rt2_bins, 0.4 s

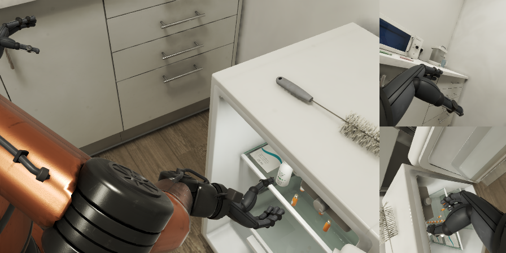R 206 -654 821, 76 -65 0, -35 -41 -84, 57, tips 12 5 104, 17 74 105, 3 74 105, -11 75 102. L 491 8 904, 54 -83 -14, -80 -46 -38, 81, tips 13 10 103, 18 -89 104, 3 -89 105, -11 -90 102. Camera -249 -589 1453, 68 16 -72, 25 -97 1

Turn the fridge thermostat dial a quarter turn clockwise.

1 128 128 128 128 128 128 76 128 128 128 128 128 128 128 128 128 128 128 128 128 128 128 128 128 128 0 128 128 128 128 128 128 128 128 128 128 128 128
